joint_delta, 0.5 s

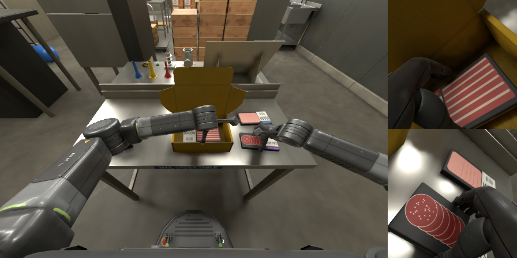R joints 53 70 -66 119 40 -63 60, 455 -311 14, 1 0 -100, 100 -6 1, 86, tips 16 -4 125, 21 97 126, 4 96 125, -13 96 122, -28 94 107. L joints 73 10 -81 99 34 -96 80, 477 -42 50, -1 5 -100, -100 0 1, 96, tips 15 12 123, 21 -106 124, 4 -106 125, -13 -107 122, -28 -104 102. Torso joints 281. Base. Head 0 47. Camera 96 -2 527, 65 0 -76, 0 -100 0

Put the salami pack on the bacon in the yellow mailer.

R509502504505516489494485t500515502i500495502m500493500r500497501l500500500 L616569522644642419552499t500500500i500500500m500500500l500500501 B500500500 E500499
